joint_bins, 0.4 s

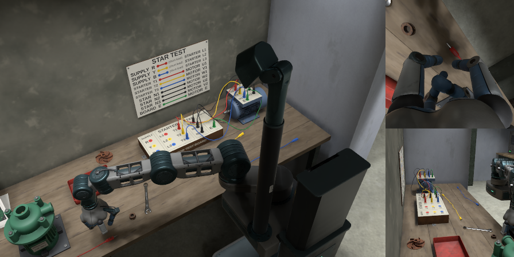R joints -54 -19 76 25 0 79 -22, 323 660 832, 0 0 -100, -9 100 0, 0, tips 0 -35 157, 20 0 157, 0 -24 98, -20 0 158. Torso joints 571. Base. Camera -532 624 2006, 67 -32 -67, -49 -87 -7

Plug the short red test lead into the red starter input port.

113 135 138 126 152 129 122 0 128 128 128 128 128 128 128 128 128 128 128 128 128 128 128 128
